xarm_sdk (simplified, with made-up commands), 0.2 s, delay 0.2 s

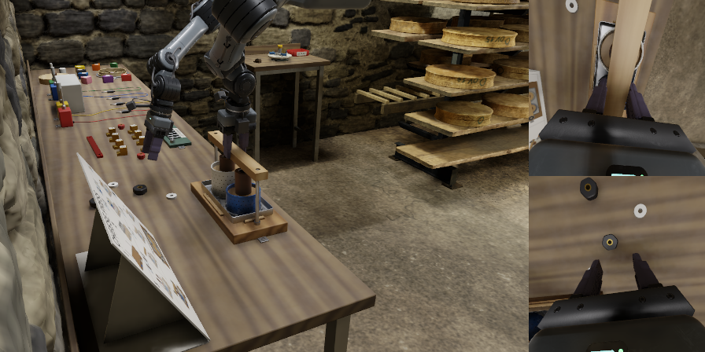R 505 -79 123, 31 9 -95, 28 -96 0, 55. L 269 114 185, 4 -16 -99, -97 -24 0, 35. Base. Camera 458 1302 653, -20 -89 -41, -98 22 1
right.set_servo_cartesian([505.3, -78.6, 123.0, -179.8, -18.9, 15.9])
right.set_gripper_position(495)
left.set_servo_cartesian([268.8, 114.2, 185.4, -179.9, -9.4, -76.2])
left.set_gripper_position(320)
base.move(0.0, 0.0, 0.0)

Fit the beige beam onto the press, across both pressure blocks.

right.set_servo_cartesian([505.6, -78.4, 123.1, -179.8, -18.9, 15.9])
left.set_servo_cartesian([269.0, 114.5, 167.7, -179.9, -9.4, -76.2])
left.set_gripper_position(0)
